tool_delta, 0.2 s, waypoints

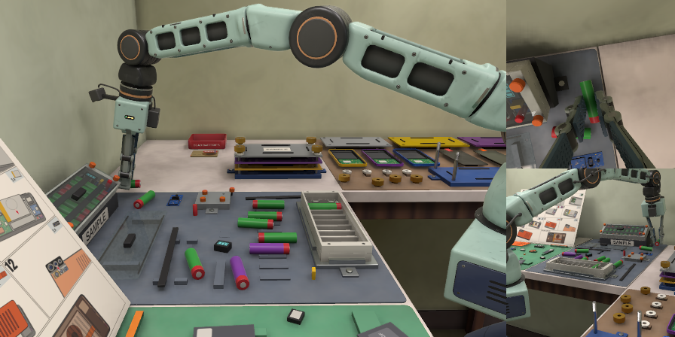R -278 278 822, -22 97 8, -10 -11 99, 18. Base. Camera 1146, 0 30 95, 100 0 0

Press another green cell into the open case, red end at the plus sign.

R475489477501500501494 B500500500
